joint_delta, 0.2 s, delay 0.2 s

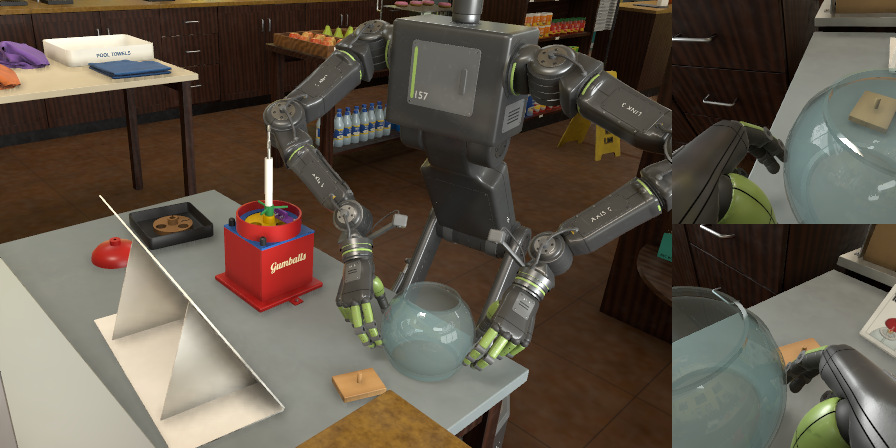R joints 63 10 -104 77 27 -31 98, 478 129 50, -13 47 -87, 97 26 -1, 70, tips 14 4 125, 23 90 125, 6 89 125, -10 40 66, -22 39 59. L joints 53 72 -103 110 -10 -30 138, 424 293 54, 19 -46 -87, -92 -39 1, 60, tips 12 -10 125, 23 -87 125, 6 -83 125, -10 -40 64, -22 -40 57. Torso joints 425. Base. Camera 1319 616 722, -73 -53 -43, -60 80 5

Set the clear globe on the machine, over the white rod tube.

R530513509549529468493499t503500500i502499500m500500500r500500501l500500499 L542529495549569487440498t503498500i500502500m500498501r500500496l501500497 B500500500
